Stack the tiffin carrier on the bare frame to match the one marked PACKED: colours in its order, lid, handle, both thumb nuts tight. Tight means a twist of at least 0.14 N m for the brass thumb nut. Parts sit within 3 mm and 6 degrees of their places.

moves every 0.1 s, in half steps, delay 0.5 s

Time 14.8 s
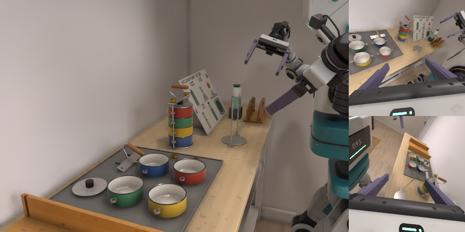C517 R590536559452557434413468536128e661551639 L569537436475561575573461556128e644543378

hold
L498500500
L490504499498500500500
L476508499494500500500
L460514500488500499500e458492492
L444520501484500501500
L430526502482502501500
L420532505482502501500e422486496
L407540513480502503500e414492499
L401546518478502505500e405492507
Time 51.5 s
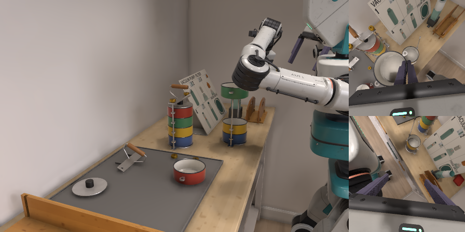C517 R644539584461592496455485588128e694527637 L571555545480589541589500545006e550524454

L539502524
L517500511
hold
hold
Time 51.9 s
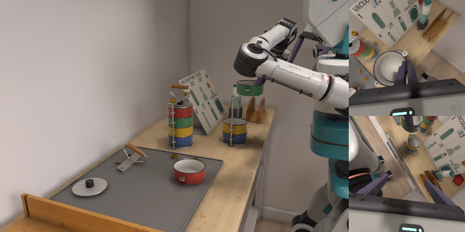C517 R644539584461592496455485588128e694527637 L589555557480589542590500544006e555517472

L500500498500500502500
hold
hold
L479502509
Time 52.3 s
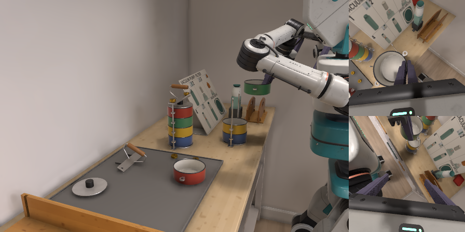C517 R644539584461592496455485588128e694527637 L597556562480589542590499544006e559515481

L459504518
L447506523
L440506525
L438508524
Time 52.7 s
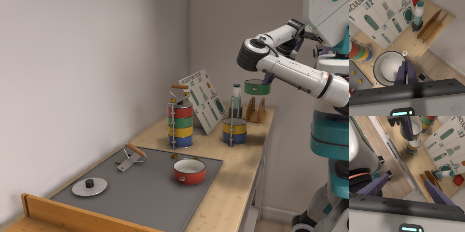C517 R644539584461592496455485588128e694528637 L597556561480588542590500544006e559515481

L443510523
L459520518
L477528511
L492528504
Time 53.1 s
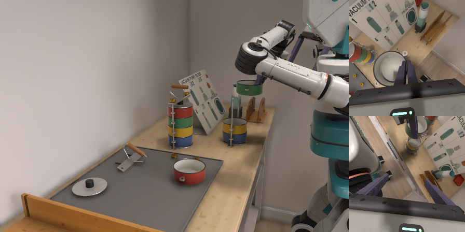C517 R644539584461592496455485588128e694528637 L588557565480589542590500544006e558517480

L498526500
L502524498
L502522498
L500526500
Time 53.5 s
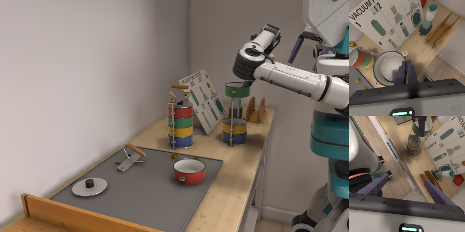C517 R644539584461592496455485588128e694528637 L577561570480589542590500544006e555521478

L500534500
L500546500
L500560500
L500566500
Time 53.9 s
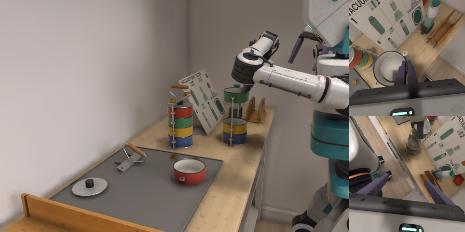C517 R644539584461592496455485588128e694528637 L576567570479588542590500544006e554525478

L500562498
L500548498
L500534500
L500526500
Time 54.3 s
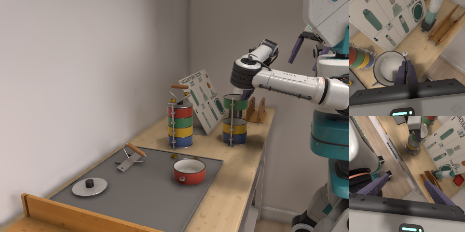C517 R644539584461592496455485588128e694528637 L576576570479588542590500544006e553529478

L502518500
L500510498
hold
hold
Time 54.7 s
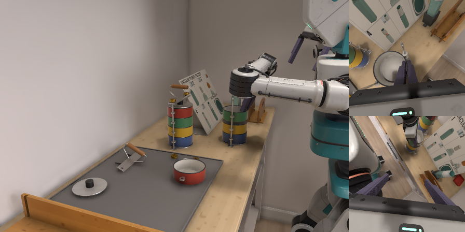C517 R644539584461592496455485588128e694528637 L576589570479588542590500544006e552537477

L500504500500500500522
hold
hold
hold
L500500500502500500500
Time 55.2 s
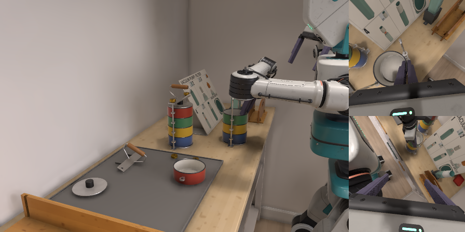C517 R644539584461592496455485588128e694528637 L576591570479588542590500544006e552538477

hold
hold
L500500500
hold
hold
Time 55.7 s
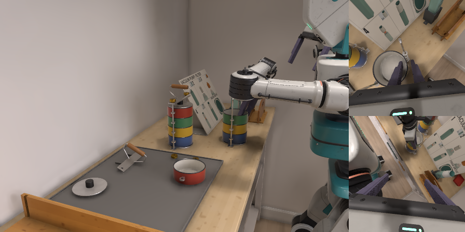C517 R644539584461592496455485588128e694528637 L576592570479588542590500544028e552538478

L500478500
L500452500
L500426500e506454500
L498410500
L494400496
L489402487
L468426462498500500500
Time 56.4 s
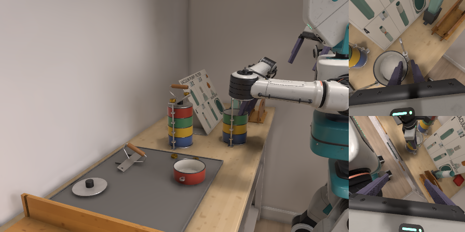C517 R644539584461592496455485588128e694528637 L576588570479588542590500544028e552536477

L447456439
L436480426
L434498422498500498500
L435512418496500498500
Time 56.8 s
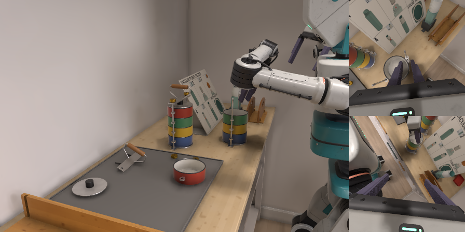C517 R644539584461592496455485588128e694528637 L576568569479588542590500544028e554524476

L437518418
L439524416496500500500
L443530417
L445532417
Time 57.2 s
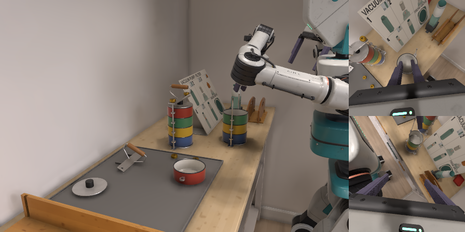C517 R644539584461592496455485588128e694528637 L564560556480589542590500544028e550525459

L445532417496498500500
L447534417
L447536419498500498503
L449538417498500498500
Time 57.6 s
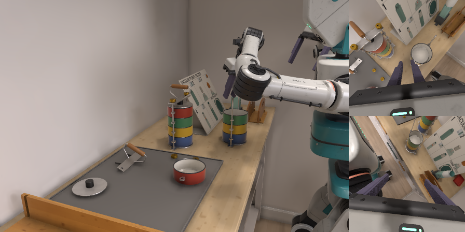C517 R644539584461592496455485588128e694528637 L550564537481590540590500544028e550532439

L451540417496500500506
L455542417
L457546417498498500505
L459550417
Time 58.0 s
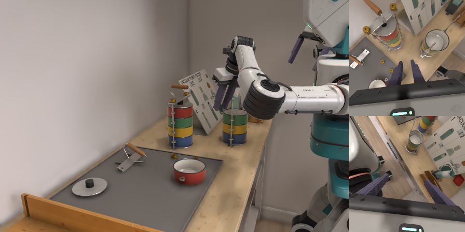C517 R644539584461592496455485588128e694528637 L538571519481590539590500544028e555539421

L462554424498500500500
L469562440
L478568459
L489560477
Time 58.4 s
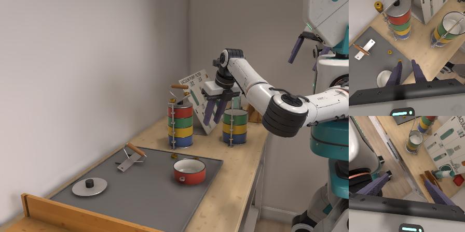C517 R644539584461592496455485588128e694528637 L528581500481591537590500544038e564544406

L496544492
L498522498
L500508500
hold
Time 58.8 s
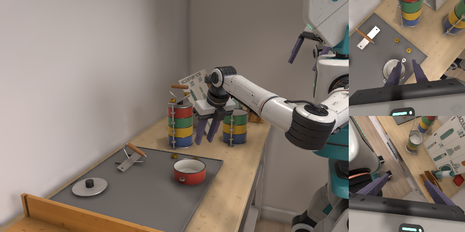C517 R644539584461592496455485588128e694528637 L521592486482591537590500544038e571546399

hold
L502512498e500496500
L502526496500498498500e502496498
L500534498
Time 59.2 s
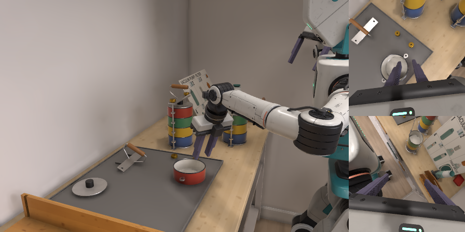C517 R644539584461592496455485588128e694528637 L519602483482591537590500544038e573548396

L500538498
L500536500
L500528500
hold
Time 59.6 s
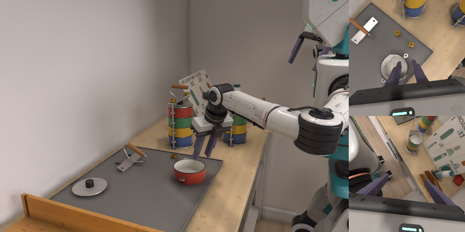C517 R644539584461592496455485588128e694528637 L520603483482591536590500544038e574548396

L500504500
hold
L500500500500500500462
hold
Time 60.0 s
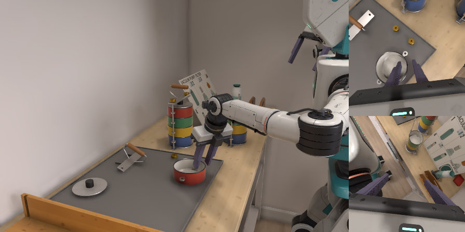C517 R644539584461592496455485588128e694528637 L520611483482591536589500545038e574549396

hold
hold
hold
hold
hold
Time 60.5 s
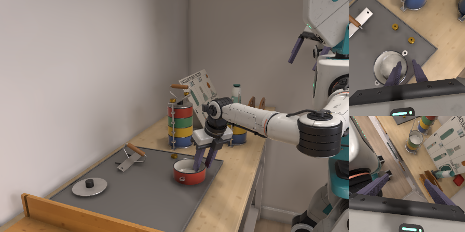C517 R644539584461592496455485588128e694528637 L520613483482591536589500545038e574549396

hold
L500476500
L502450502
L504424506
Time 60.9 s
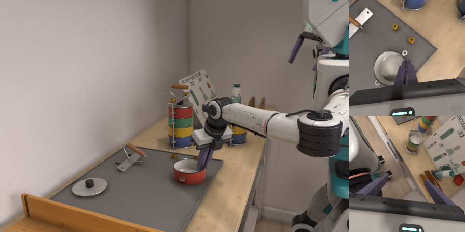C517 R644539584461592496455485588128e694528637 L520613483482591536589500545006e574549396

L511410515
L522408529
L535416546
L545426559
Re498500500 L548432565e461478544
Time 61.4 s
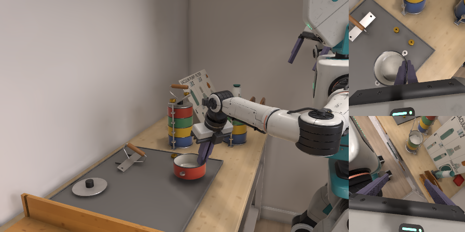C517 R644539584461592496455485588128e694528637 L520603483482591537589499545006e574547396

L552438567e461474550
L556442569e461474556
L560446570e462472560
L562448570
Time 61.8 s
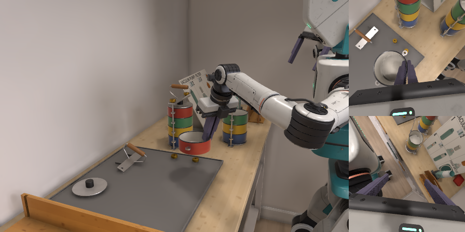C517 R644539584461592496455485588128e694528637 L527584492482591536589500545006e568544402

L564454570
L566458572
L568462572
L570466570502502500500
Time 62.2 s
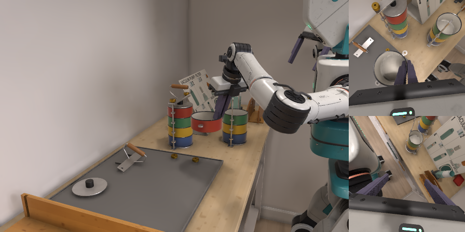C517 R644539584461592496455485588128e693528637 L538573506482592536589500545006e561540411

L572470570
L574472570
L576478570
L578484569
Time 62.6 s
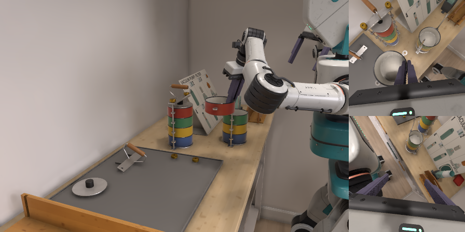C517 R644539584461592496455485588128e693528637 L554562523482592536589500545006e552530432

L580490569
L580494567
L579500563
L573502558
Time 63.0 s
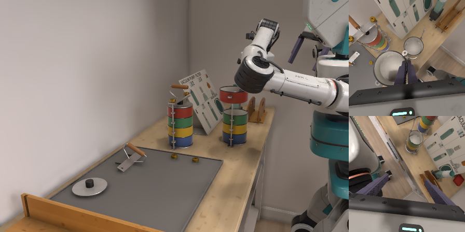C517 R644539584461592496455485588128e693528637 L571556539482591537589499545006e551522452

L557504545
L538504528
L517502513
L504498502500502502500
